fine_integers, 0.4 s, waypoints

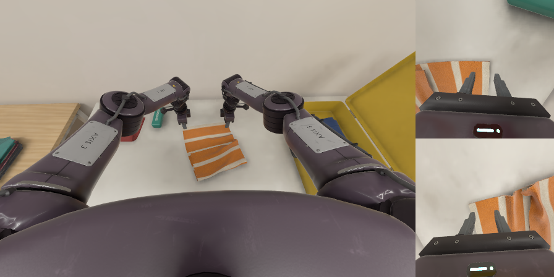R 622 -144 60, 2 0 -100, -100 -1 -2, 44. L 620 110 67, 3 0 -100, 100 9 3, 43. Base. Head -3 60. Camera 125 -5 747, 49 -3 -87, -5 -100 0
62154,-14365,6042,-22230,21962,-208,4366,62030,10962,6654,21117,23006,282,4304,0,0,0,-520,10479

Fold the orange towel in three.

64024,-13774,6335,-23164,21029,-117,4373,60995,11313,6401,19937,24239,-51,4304,-3,3,1,-520,10474
